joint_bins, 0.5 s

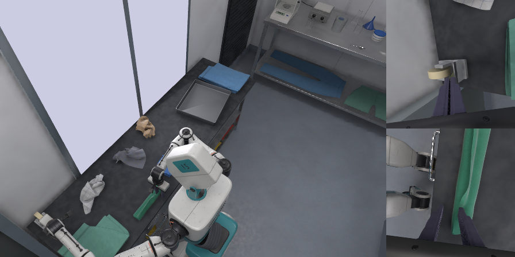R joints 88 16 -94 113 88 -87 5, 329 -8 32, -2 0 -100, 100 4 -2, 36. L joints 91 64 -88 67 85 -55 -82, 664 521 131, 61 3 -79, -79 -5 -61, 1. Torso joints 255. Base. Camera -202 532 1639, 33 -53 -78, -81 -58 6

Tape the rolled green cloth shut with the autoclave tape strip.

128 128 128 128 128 128 128 71 129 123 129 120 131 125 123 1 128 128 128 128
